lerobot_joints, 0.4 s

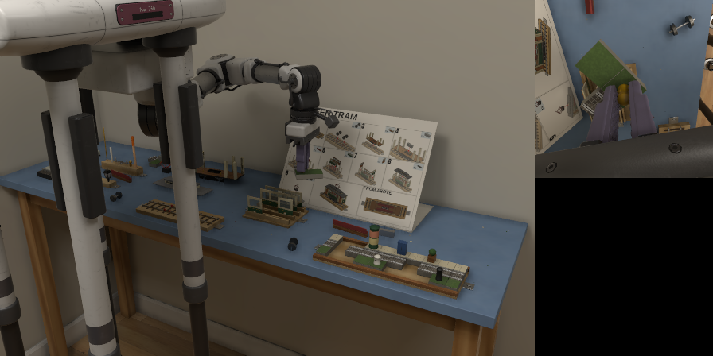R joints -18 95 80 134 -101 -94 -32, 463 -253 180, 0 2 -100, -100 -9 0, 12. Torso joints 678. Base. Camera -696 -858 655, 79 49 -36, 52 -86 -2
{"j1.pos": -18.5, "j2.pos": 95.3, "j3.pos": 80.5, "j4.pos": 133.9, "j5.pos": -101.0, "j6.pos": -94.1, "j7.pos": -31.6, "grip.pos": 11, "t1.pos": 677.7, "forward.pos": 0.0, "left.pos": 0.0, "turn_left.pos": 0.0}

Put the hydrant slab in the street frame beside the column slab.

{"j1.pos": 4.1, "j2.pos": 95.9, "j3.pos": 83.8, "j4.pos": 126.0, "j5.pos": -98.8, "j6.pos": -92.2, "j7.pos": -27.1, "grip.pos": 0, "t1.pos": 677.3, "forward.pos": 0.0, "left.pos": 0.0, "turn_left.pos": 0.0}
